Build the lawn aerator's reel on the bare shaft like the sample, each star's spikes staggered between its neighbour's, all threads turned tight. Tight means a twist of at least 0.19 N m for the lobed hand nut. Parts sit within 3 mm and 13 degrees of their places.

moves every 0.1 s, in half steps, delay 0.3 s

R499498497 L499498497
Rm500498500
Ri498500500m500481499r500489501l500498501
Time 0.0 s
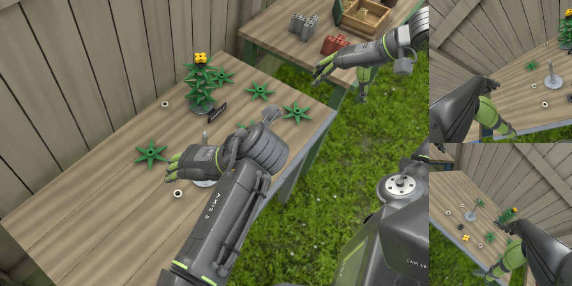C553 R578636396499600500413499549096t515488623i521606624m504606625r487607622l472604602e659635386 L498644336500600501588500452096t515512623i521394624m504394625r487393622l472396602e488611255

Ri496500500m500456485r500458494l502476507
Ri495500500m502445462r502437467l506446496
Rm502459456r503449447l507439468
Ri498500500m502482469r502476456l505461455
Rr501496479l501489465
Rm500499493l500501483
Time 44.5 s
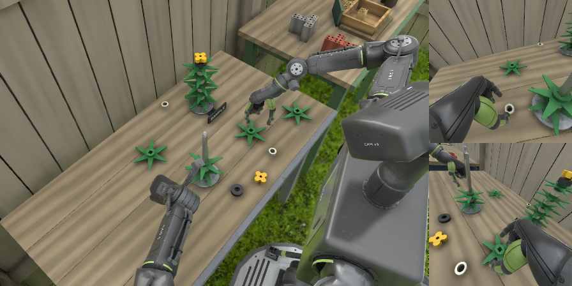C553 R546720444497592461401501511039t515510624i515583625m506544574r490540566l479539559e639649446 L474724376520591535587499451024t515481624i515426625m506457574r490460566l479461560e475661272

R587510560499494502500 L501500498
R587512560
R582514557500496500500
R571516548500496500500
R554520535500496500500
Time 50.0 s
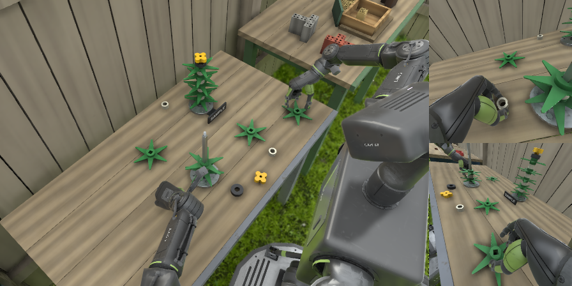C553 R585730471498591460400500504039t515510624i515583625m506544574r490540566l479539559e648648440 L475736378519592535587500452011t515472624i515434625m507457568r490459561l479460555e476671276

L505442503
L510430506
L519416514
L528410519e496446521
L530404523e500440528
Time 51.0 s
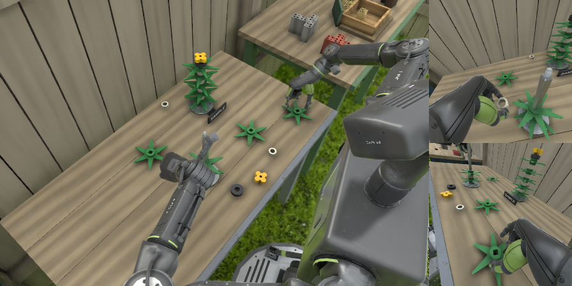C553 R585730471498591460400500504039t515510624i515583625m506544574r490540566l479539559e647647440 L482703384519592535587501451011t515472624i515434625m507457568r490459561l479460555e475650281

R499498497 L523428516e512456523
L518442513e510466518
L511460509e508478514
L507476504e505486508
L503486499
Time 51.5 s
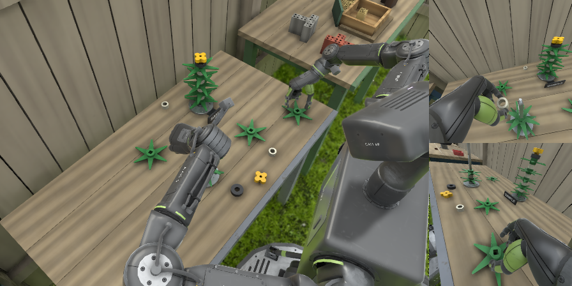C553 R585730471498591460400500504039t515510624i515583625m506544574r490540566l479539559e647648440 L490679390519592535588500452011t515472624i515434625m507457568r490458560l479460555e478635288

hold
hold
hold
hold
hold
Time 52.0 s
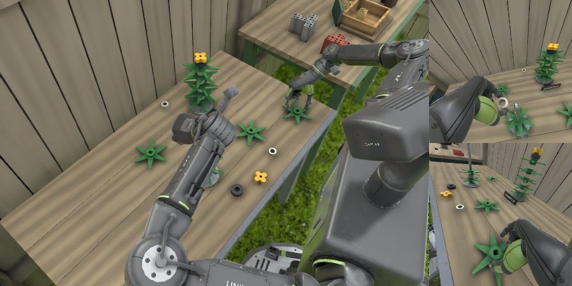C553 R585730471498591460400500504039t515510624i515583625m506544574r490540566l479539559e648648440 L492674391519592535588500452011t515472624i515434625m507457568r490458560l479460555e479633289

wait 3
R505504496500502500500 L504500505
R509510496500504500500 L512500512
R510518499 L521502522
R505522499500502500500 L527504528
R501524498e494514506 L521512522
R501520498i500499500e498518503 L510518511
R499514497t500505500i500494500m500500499 L503522499
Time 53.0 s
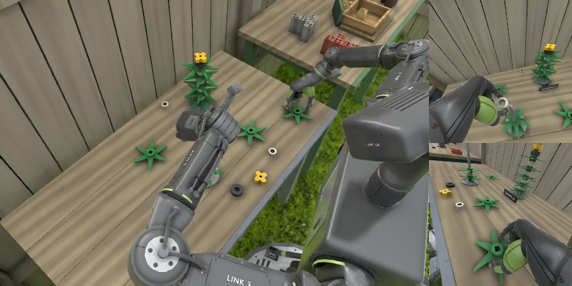C553 R587733470497591459400500506039t515510624i515583625m506544574r490540566l479539559e648648440 L495675395519592535588500452011t515472624i515434625m507457568r490458560l479460555e480633293

R499508497t500504500i500495500m499500500 L502522497
R499502497t500504500i500495500m499500500 L499524497
Rt500504500i500495500m500500501 L501530498
Ri500495500 L501542498
Rt500504500i500501500 L501556498e496528507
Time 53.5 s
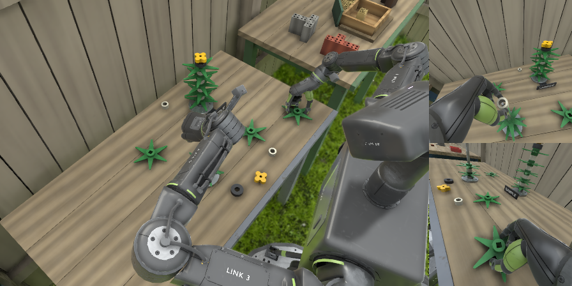C553 R587738470497591459400500506034t515513624i515578625m506544574r490540566l479539559e647651441 L497680397519592535588500452011t515472624i515434625m507457568r490458560l479460555e480635297

Rt499501500i500499500 L502572497e494538506
Rt500506499i501495499m500500498r500500499l500501499 L502582497e495546509
Rt500510499i501489499m500500497r500500497l501500497 L501582498e497546510
Rm500500497 L501572498502500501500e498546508
Rt500510499i501490499m500500497r500500497l501501497 L501556498t501496499e498536503
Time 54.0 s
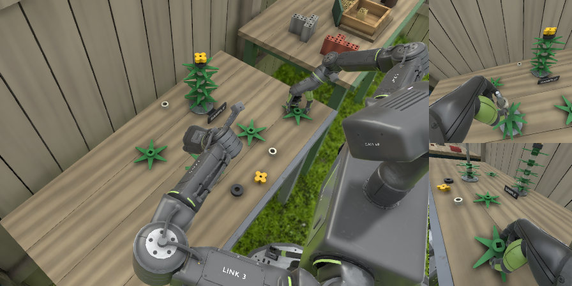C553 R587738470497591459400500506031t516514624i515577625m506544575r490540566l479539559e647651441 L497696397519592535588500452011t515472624i515434625m507457568r490458560l479460555e479643298

Rt500511499m500500497r500500497l501501497 L501538498
Rm500500497 L501524498
Rm500500497r500500497l500500498 L501514498t501497499i501503499
L501510498t500499500i500501500
Rm500500497r500501497l500500498 L501506498t500501500i500499500
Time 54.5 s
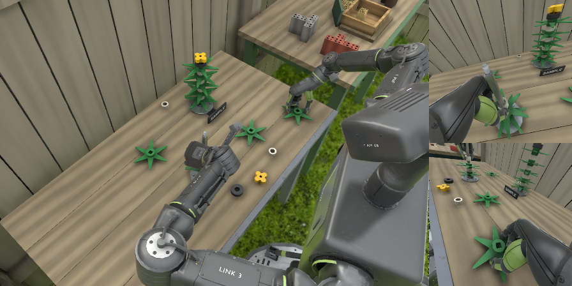C553 R587738470498591459400500506028t516516624i515574625m506544570r490540561l479540555e647652441 L497712397519592536588501452011t515471624i515434625m507457568r490458560l479460555e478653300

Lt500504500i500497500
Rm500500497l500501498 Lt500506500i500495500
Lt500508500i500493500m500500502r500500502l500500502
Rm500501498r500501499 Li500495500m500500504
Lm500500505r500500503
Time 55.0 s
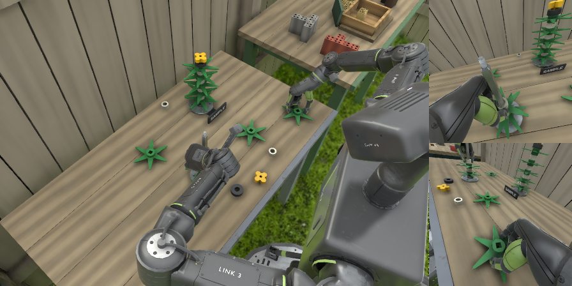C553 R587738470497591459400500506028t516516624i515574625m506544565r490541557l479540552e647652441 L497714397519592536588501452016t515475624i515430625m507457568r490458560l479460555e478655300

L499496497l500500502
R501490498r499501499l500501500 L499488495m499500502r500500502
R501480498 L496480491r500500502
R499466497 L484474472m500500501l501500501
R496454495 L472472450r500501501e489476449
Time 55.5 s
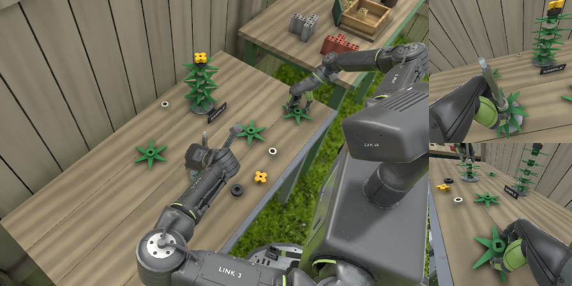C553 R587738470498591459400500506029t516516624i515574625m506545563r490542557l478541551e647652441 L497714397519592536588501452024t515481624i515425625m507457573r490459563l478460557e478655300

R482440484500498500500 L456470429r500501501e487472424
R461434472500494500500 L446470416l500501501e491474408
R442434460500492500500 L437470410e497476397
R430436453500492500500 L432472412498502499500e503480394
R426438453500492500500 L433470415e511482401
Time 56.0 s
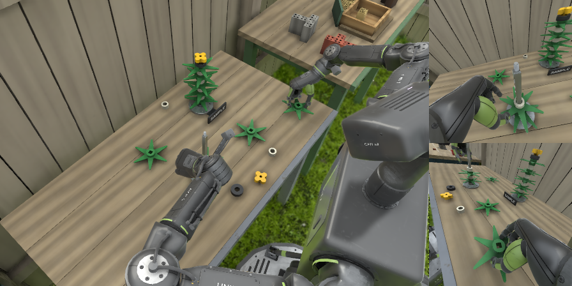C553 R584727469498591459400500505028t515516624i515574625m506545563r490542556l478542551e650649438 L490707386518591536588501452025t515481624i515425625m506457574r490459565l479460559e476650288

R426438453500490500500 L435470414e518482401
R427438451499490502500 L434472413e525486405
R427438451499490502500 L434472413e529492410
R427438451500490500500 L434470413e533490419
R425436450500492500500t502510499m500500499r500501500 L434470413
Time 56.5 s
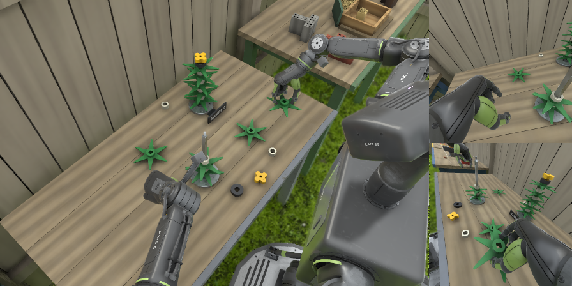C553 R565710456501591460400500497028t515516624i515574625m506545563r490542556l478542551e649646439 L472699362519591536588501452025t515481624i515425625m507457574r490460566l478461559e478645260

R425436450500492500500 L434472413
R427438451500490500500 L439474416498500499500
R427438451500490500500 L446476427
R425438450500490500500 L456480441
R425442450500490500500 L471486459
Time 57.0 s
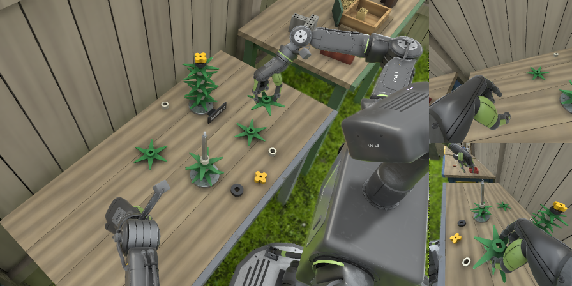C553 R545694443505591460401500488028t516516624i515574625m506545562r490543556l478542551e640650446 L454691339519591536588501452025t515481624i515425625m507457574r490460566l478461559e487644238

R423448449500490500500 L482492475
R420454447499492502500 L493496489
R417460445499492502500e395506516
R415468444500490500500 L501498498
R414476441500490500500
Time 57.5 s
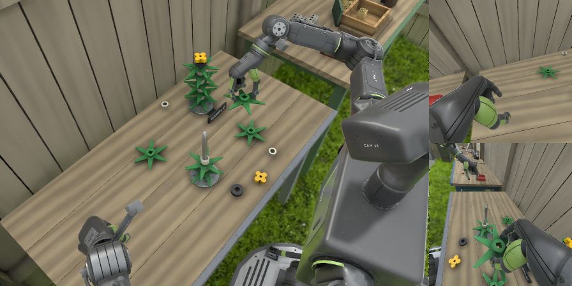C553 R522678428509591460402500478028t516516624i515574625m506545562r490543556l478542551e612658456 L445688327519591536588500452025t515481624i515425625m507457574r490460566l478461559e491645230

R414488441500490500500
R418498446501490503500
R430504453501492503500
R446506462499494502500
R466504475
